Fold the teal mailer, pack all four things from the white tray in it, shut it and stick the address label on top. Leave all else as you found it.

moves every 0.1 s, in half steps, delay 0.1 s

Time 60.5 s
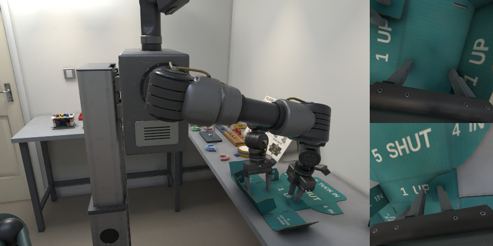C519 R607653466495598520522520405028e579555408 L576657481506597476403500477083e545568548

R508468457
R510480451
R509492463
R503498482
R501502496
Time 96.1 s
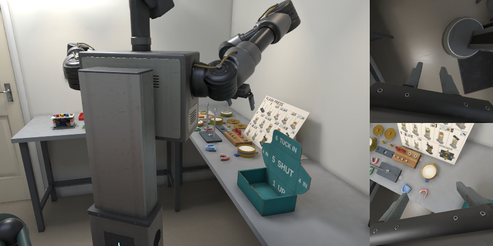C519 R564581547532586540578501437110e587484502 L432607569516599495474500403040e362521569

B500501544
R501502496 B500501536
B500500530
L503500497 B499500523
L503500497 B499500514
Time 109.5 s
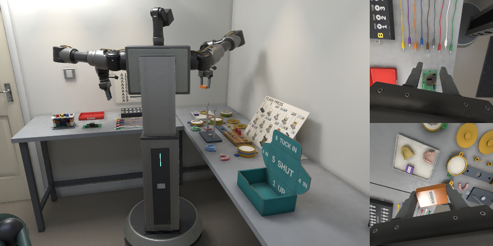C519 R537593736500600500569500428064e586504705 L362608699517599501506500400040e305527661

B500500498
B499500493
B497500486
B494500477
L504498501500502500500 B492500469
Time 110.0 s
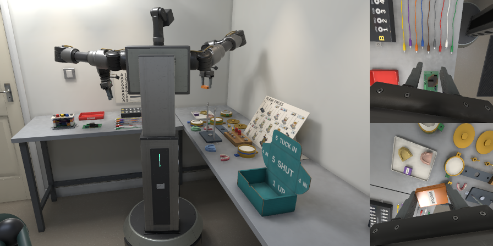C519 R541593731500600500566500425064e589504699 L365608702517599500502500400040e307527665

R503500497 B490500462
L502498499 B489500455
B487501449
R501500498 B486501442
R502500499 B484501438
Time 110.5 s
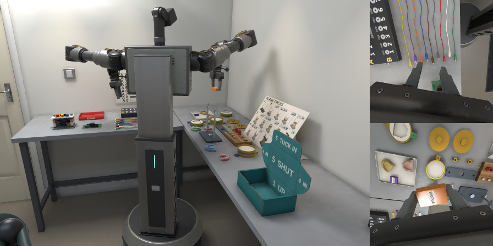C519 R559593709500600500552500415064e601504669 L381608711517598497484500401040e317527685

B483501432
B481501428
B481501425
L501500498 B480501421
R501500498 L500500500 B479502417
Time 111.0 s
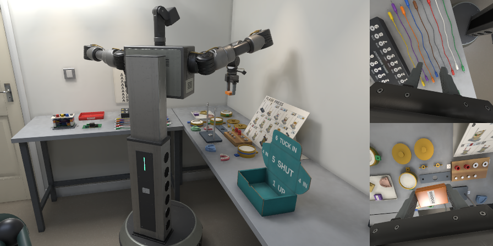C519 R580593669500600500527500404064e609504620 L408608719516599493458500409040e340527712

B478502416
B479502416
B479502416
B479502417
B479502418
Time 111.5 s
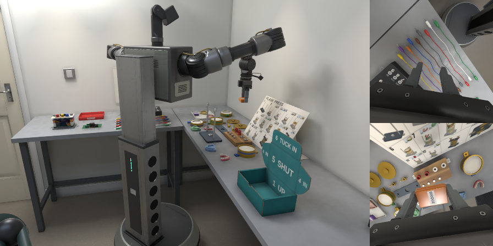C519 R589593617500600500496500400064e601504561 L442608719512599488432500427040e374527733

R498498501 B479502420
B480502422
B481502425
B482502430
B483501434
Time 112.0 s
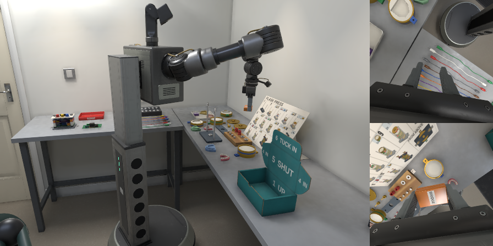C519 R583593570500600500468500405064e578504513 L471608709509599485414500449040e410527743

B484501439
B486501445
R499500502 B487501450
B489501456
R501500502 L499500502 B491501462
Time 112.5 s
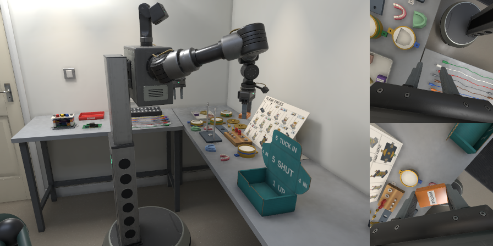C519 R570593540500600500449500414064e554504484 L488608698506599484405500468040e436527743

B493501470
B494501478
L499502502 B496501486
R501500504 L498502501 B499501493
L498500501
